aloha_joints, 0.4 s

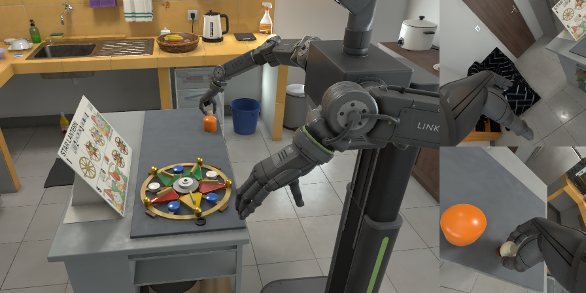R joints 34 78 -69 47 127 -36 -41, 383 -679 57, -17 4 -98, 97 -18 -18, 25, tips 13 19 104, 20 56 105, 5 57 105, -8 34 49, -18 34 44. L joints 56 119 -39 124 105 -61 16, 358 430 427, 0 0 -100, -100 0 0, 81, tips 13 10 103, 18 -89 104, 3 -90 105, -11 -90 102, -24 -88 86. Torso joints 854. Base. Camera 488 894 830, -8 -85 -52, -99 10 0
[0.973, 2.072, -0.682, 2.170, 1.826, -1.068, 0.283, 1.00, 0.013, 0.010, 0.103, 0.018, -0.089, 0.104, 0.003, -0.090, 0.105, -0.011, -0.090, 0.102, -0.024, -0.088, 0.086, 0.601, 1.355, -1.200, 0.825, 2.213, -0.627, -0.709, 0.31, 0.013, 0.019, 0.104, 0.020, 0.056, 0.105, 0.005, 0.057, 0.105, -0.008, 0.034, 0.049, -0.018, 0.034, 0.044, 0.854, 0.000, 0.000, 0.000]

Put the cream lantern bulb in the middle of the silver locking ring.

[0.971, 2.070, -0.681, 2.168, 1.825, -1.068, 0.284, 1.00, 0.013, 0.010, 0.103, 0.018, -0.089, 0.104, 0.003, -0.090, 0.105, -0.011, -0.090, 0.102, -0.024, -0.088, 0.086, 0.726, 1.468, -1.153, 1.126, 2.004, -0.761, -0.677, 0.13, 0.014, 0.038, 0.099, 0.019, 0.046, 0.102, 0.005, 0.047, 0.102, -0.009, 0.035, 0.047, -0.018, 0.034, 0.043, 0.854, 0.000, 0.000, 0.000]
